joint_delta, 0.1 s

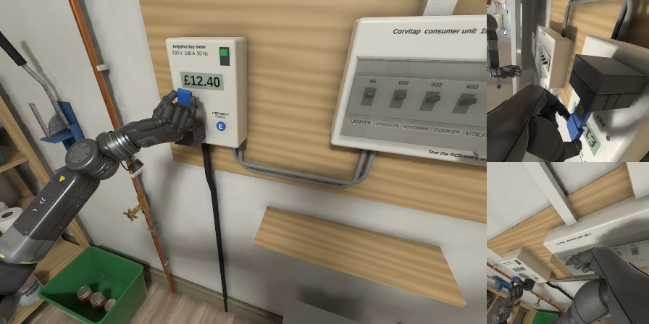R joints 102 51 -26 99 104 -90 92, 366 -180 564, -2 93 -38, 99 -1 -10, 96, tips 15 -12 123, 21 106 124, 4 106 125, -13 107 122, -28 104 102. L joints 21 58 6 110 -37 30 -5, 505 325 396, 78 -11 62, 0 98 18, 19, tips 15 -22 125, 15 -69 126, 6 -44 68, -10 -41 60, -21 -40 54. Torso joints 297. Camera 95 31 532, 79 29 -53, 34 -94 -1

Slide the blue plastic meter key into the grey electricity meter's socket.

L503484497493497507486485t500495499i501506499m500500500r500500500l500500500
